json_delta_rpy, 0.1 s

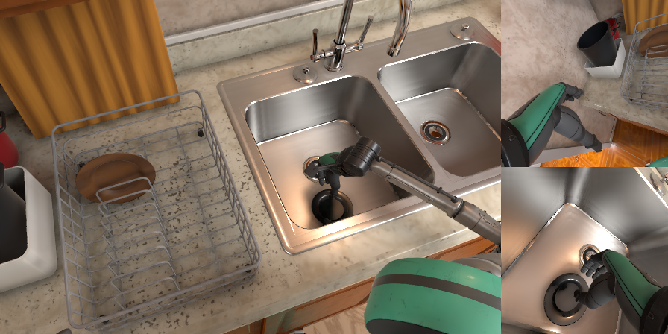R 244 -519 54, -17 20 -96, 62 -74 -26, 38, tips 15 20 124, 21 73 125, 4 73 125, -13 73 122, -28 76 109. L 443 103 452, 0 0 -100, -100 0 0, 96, tips 15 12 123, 21 -106 124, 4 -106 125, -13 -107 122, -28 -104 102. Camera 220 -18 914, 23 -47 -85, -90 -43 -1

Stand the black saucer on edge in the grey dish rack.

{"right": {"position": {"x": 0.7, "y": -1.0, "z": -7.8}}}
